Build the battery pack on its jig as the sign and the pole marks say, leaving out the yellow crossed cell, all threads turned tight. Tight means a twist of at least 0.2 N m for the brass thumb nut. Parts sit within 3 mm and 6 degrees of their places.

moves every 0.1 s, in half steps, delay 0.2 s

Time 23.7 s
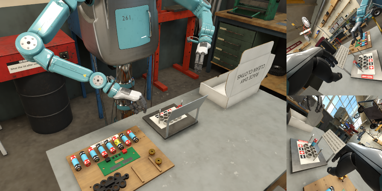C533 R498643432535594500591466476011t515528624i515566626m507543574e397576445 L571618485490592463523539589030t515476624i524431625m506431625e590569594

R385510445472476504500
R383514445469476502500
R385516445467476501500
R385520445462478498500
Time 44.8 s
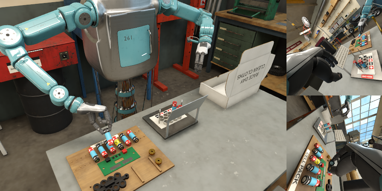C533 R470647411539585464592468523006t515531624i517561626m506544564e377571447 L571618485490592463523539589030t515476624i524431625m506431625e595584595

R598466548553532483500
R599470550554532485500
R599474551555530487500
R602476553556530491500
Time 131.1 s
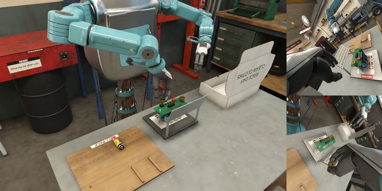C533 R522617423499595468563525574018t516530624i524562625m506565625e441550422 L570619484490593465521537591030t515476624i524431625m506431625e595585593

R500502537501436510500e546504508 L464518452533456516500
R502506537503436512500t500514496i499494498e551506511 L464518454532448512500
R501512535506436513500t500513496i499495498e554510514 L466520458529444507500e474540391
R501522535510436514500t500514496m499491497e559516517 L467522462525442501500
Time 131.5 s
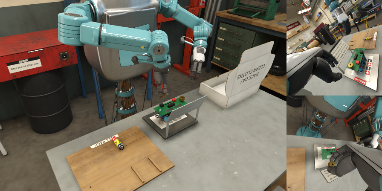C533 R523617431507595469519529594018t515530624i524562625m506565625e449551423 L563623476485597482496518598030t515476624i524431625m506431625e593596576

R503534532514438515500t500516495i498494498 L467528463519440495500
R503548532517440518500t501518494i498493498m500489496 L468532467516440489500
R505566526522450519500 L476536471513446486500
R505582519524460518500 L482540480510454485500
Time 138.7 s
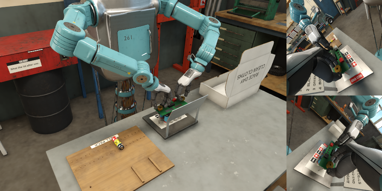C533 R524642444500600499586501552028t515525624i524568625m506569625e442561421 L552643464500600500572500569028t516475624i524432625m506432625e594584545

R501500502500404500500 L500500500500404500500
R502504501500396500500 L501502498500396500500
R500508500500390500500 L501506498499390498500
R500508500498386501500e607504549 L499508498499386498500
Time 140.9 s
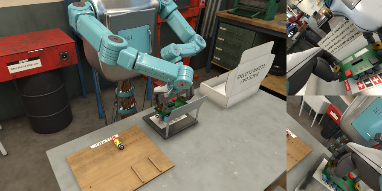C533 R524644443500600500443500582024t516528624i524566625m506567626e476574436 L552645464500600500427500568022t515472625i524434625m506435626e576607540

R499502498500586500500t500502499i499498499m500496498 L500502500502586499500t501488497i499504499m500505498
R498500499499608498500t501509497i499493498m499492497e405498447 L501500502502608499500t502481494i498507497m500507496
R498500501499612498500t503516495i499489498m499489497 L501500502501612502500t501481494i499509497m500508496
R500498500502606499500t503517495i499489498m500490497 L500500500501608502500t501481494i499510497m500509496
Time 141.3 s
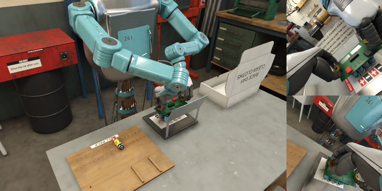C533 R524645443500600499473501596021t515530624i524567625m506567625e469575432 L552645464500600501453500588019t515471624i524436626m506437625e582604545

R499498498501600498500t503517494e411488471 L500500500501600502500t500483495e538434502
R499500498499592498500m500491497 L500500500499590502500
R499500498499584498500i498490497e446466484 L501500502501582502500
R499500498499578498500e468452488 L501500502501578502500
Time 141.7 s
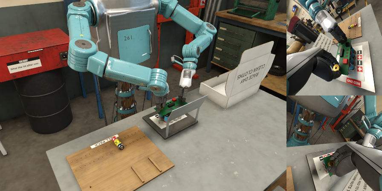C533 R524645443499600499548501588017t515531624i525564626m507564625e448574424 L552645464501600501529499596017t515469624i524436625m507437625e592592550

R501500498499570498500 L500500500501570502500
R500500500500560500500 L501500502500560500500
R500500500502552499500e493478498 L499498502500554500500
R501500502502548499500e479520500 L499498502500552500500t501485495i498509497m499509497
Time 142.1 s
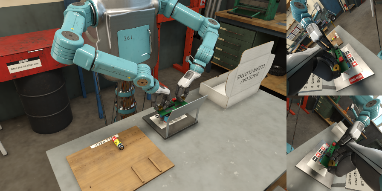C533 R523645443500600499588501547017t516531624i525564626m506563625e440565421 L552645463500600500575500566017t515469624i524436625m507437625e593586544

R501500502500554500500e466560503 L501500502502556499500t502483494i498510497m499510496
R501500502498574501500e464594512 L500500500502574499500
R500500500498596501500 L500500500500594500500t501485495i498509497m500509496
R501500498499610498500 L501500502500606500500t501489497i499507498m500507498
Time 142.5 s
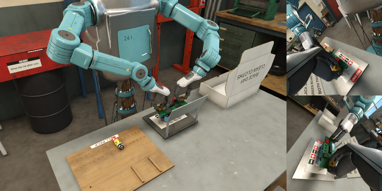C533 R523645444499600500599501512017t515531624i524563625m506563625e436567421 L552645463500600500595500531017t515469624i524436625m506437625e589587536

R501500498499614498500 L501500502500612500500t501486496i499508497m500508497e423470403
R502498499499616498500 L501500502499614498500t501488497i499507498m500507498
R502498499498610501500e588542532 L501500502499610498500t501485496i499507498m500507497
R502498499498572501500 L502498501501572498500t501486496
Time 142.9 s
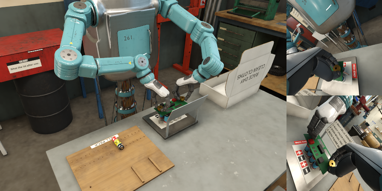C533 R523645444500600501581500441017t516530624i524563625m506562625e438584426 L552645463499600500591501459018t515470624i524437625m506437625e576583518

R502498499498530501500 L502498501502530499500t501484495
Lt502483495i498508498m500508497
L502500501t502481493i498509497m500509496
L502500501499498498500t502481494
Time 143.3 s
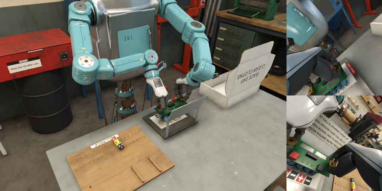C533 R523645444501600500539500408017t515530624i524563625m506562625e450591430 L551645463499600500557501418018t515470624i524437625m506438625e564580508

hold
hold
R501498498498490501500t502516496i498494498m500495498 L502498501500490500500t501485495i499507498m500507497
R501496498498476501500t501506498i499498499m500498499 L502496501500476500500t500494498i500503499m500503499
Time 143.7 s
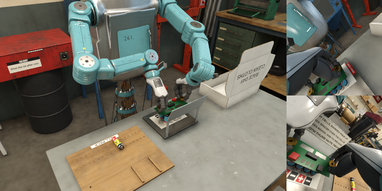C533 R523645444501600500538500408017t515530624i524563625m506562625e450591430 L551645463500600500557500418017t515470624i524437625m506438625e564580508

R501492498501448502500t500499500i500501500m500501500e463468477 L502494501500448500500t500501500i500499500m500499500
R501490498501422502500e442452470 L502492501499420498500t501501500m500499500
R502490499501400502500t499499500i501502500m500502500e432446471 L502490501499400498500t501501500i499498500m500499500e585510576
R498494501501390502500t499500499i500503500m500503500e435442474 L502490501498390501500t501502500i500498500m500499499e588512592
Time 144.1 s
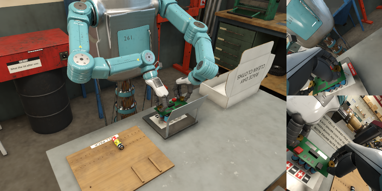C533 R523644444500600500561500421021t516527624i524564625m506563625e446588428 L552644463500600501576500435021t513472624i524436625m506436626e568581510

R498498501501394502500t500498499i500503500m500503500 L502494499499394502500t501503500i500497500m500498499e576516593
R500498500502404499500t500499500i500503500m500503500e483432484 L502496499499402502500i500498500
R499498498502416499500i500502500 L501500502499414502500
R501496496502428499500 L499498502499426502500m500499500
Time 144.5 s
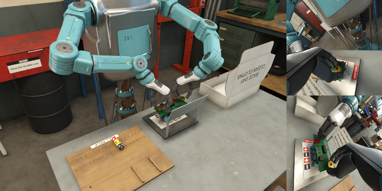C533 R523643444499600499599501484025t515526624i524567625m506566625e434577423 L552643463501600501600499503026t515474624i524433625m506433625e584583527

R501500498502438499500m500501500 L498500501499436502500
R501500498500442500500t500499500 L500500500498440501500
R501500498500436500500e509528504 L500500500500436500500i500499500
R502498499500426500500e513564511 L498498501500428500500e514502537
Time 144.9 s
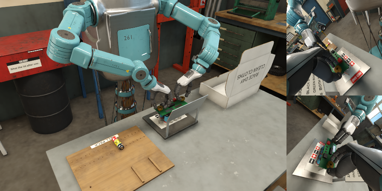C533 R523643444499600500596501529027t515526624i524568625m506568625e437565421 L552643464500600501587499549027t515475624i524433625m506432625e592584540

R498500501502420499500 L498500501500422500500e502528537
R498500501500414500500 L498500501501414502500e487558535
R502500501500406500500 L501500502500406500500
R502502501500398500500 L502502499498398499500
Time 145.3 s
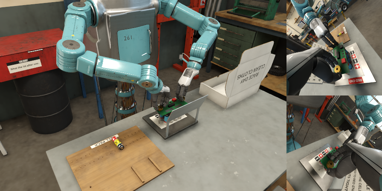C533 R523643443500600500563500577028t515525624i524568625m506568625e441574423 L551643464501600501546499589028t515475624i524432625m506432625e594586548

R500506500500392500500 L501504496498392499500
R500510500498388501500 L499506496500386500500
R502510499498386501500e606490554 L499508498499384498500
R502506499498406501500e583482546 L500508500499406498500
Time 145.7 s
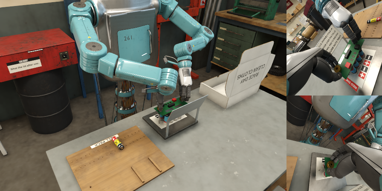C533 R524643444501600501493499600028t515525624i524568625m506568625e459578428 L552644464499600501472499596028t515475624i524432625m506432625e588599549

R499502498496450501500 L501504502499450498500
R499502496496484501500
hold
hold
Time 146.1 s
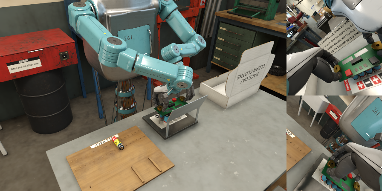C533 R524645444500600500443500582028t515525624i524568625m506568625e476576436 L552645464500600500427500568028t515475624i524432625m506432625e577607540

R500500500
Rt500501500i500498500m500498500 Lt500498500i500501500m500502500
Rt500504500i500495500m500495500 Lt500496500i500504500m500505500
R500500500500502500500 L499500498t500496500
Rt500504500i499495500m500501500 L499500498500502500500t500496500i500504500m500505500
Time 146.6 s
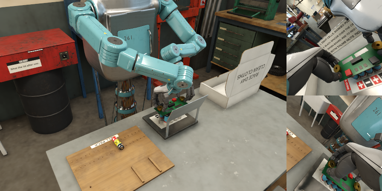C533 R524645444500600500443500582028t515525624i524568625m506568625e476576436 L552645464500600500427500568027t515474624i524432625m506432625e577607540

R499500498500508500500t500503501i499500500m500501500 L500500500500508500500t500501500i500499500m500502500
R499502498500542500500t500504501 L500500500500542500500t501494499i500502500m500502499
R500502500500582500500t500505499i499495499m500496499 L500502500502582499500t501487496i499506498m500505497
R500500500499606498500t501511496i499491498m500492498e408502451 L500500500500606500500t501486496i499507498m500506497e563450555
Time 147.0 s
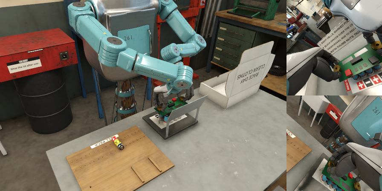C533 R524644444500600500445500584022t515529624i524565626m506567626e475576436 L552645464500600500429500570021t515472624i524435625m506437626e577607540

R500500500499612498500t502517493i498487496m499490496 L500500500501612502500t501486496
R499500498502608499500 L501500502501608502500t501485495i499507498m499507497
R499498498501600498500t502518494i498487496m500490497e407490472 L501500502501600502500t501483495i499508498m499508497e538436504
R499498498499592498500m500491497 L500500500501592502500t500484495
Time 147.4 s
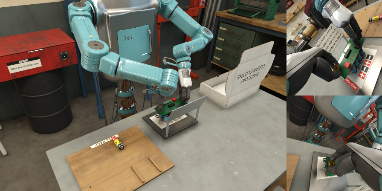C533 R524645444500600499511501599018t515531624i524564626m506564625e458577427 L552645464501600501490499600018t516469624i524436625m506437625e588598550

R501498498499586498500e439470484 L500500500501584502500
R501500498499582498500 L500500500501580502500i499509497
R501500498499574498500e476456490 L500500500501576502500
R499498498500566500500 L500498500500570500500
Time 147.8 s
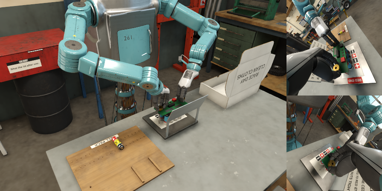C533 R523645444499600499572501569017t515531624i524563625m506563625e441573423 L552645464501600501555499584017t516468624i524435625m505437625e594587548

R500498500500562500500e481502499 L500498500498564501500
R500500500500562500500e469550507 L500498500500564500500
R500500500500576500500t502514496i498491498m500495498e465588518 L500498500500578500500
R502500499500594500500t502513496i498492498 L500500500500594500500
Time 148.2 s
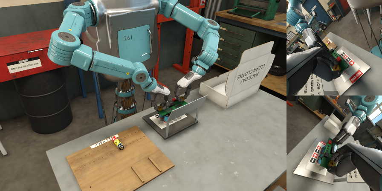C533 R523645444499600500596501526017t515531624i524563625m506563625e436568421 L552645463500600500589500546017t515468624i524436625m505437625e591586540

R501500498498608499500t502515496i498491498m500494498 L500500500500604500500
R501500498498614499500t502517495i498490497m500493498 L499500502500610500500e427474402
R501500498499616498500t503519494i498489496m500492497 L501500502499614498500
R501498498499614498500t503520493e585550537 L500500500499614498500
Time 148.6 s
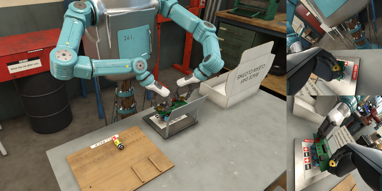C533 R523645444499600500593501463018t515530624i524563626m506563625e434585426 L552645463500600500598500482017t515469624i524436625m505437625e581585524

R500498500498582499500 L501498502501582498500
R500498500496536501500t502520494 L501498502501536498500
Rt502519494m499494497
Rt502514496i499492498m500496498
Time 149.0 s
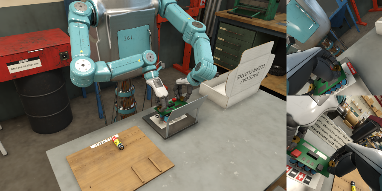C533 R523645444501600500542500409017t515530624i524562625m506562625e448595432 L552645463499600500560501420017t515469624i524436625m505437625e565580508

R501498498500500500500t502515496 Lt500485495i499507498m500507497
R501498498500494500500t501507498i499497499m500498499 L502498501499494498500t500493498i499503499m500503499
R501496498500484500500t500501500i499500500m499500500e489484489 L502498501500484500500t500501500i500499500m500499500
R499494498500458500500t500499500i500501500m500501500 L502496501500458500500m500499500
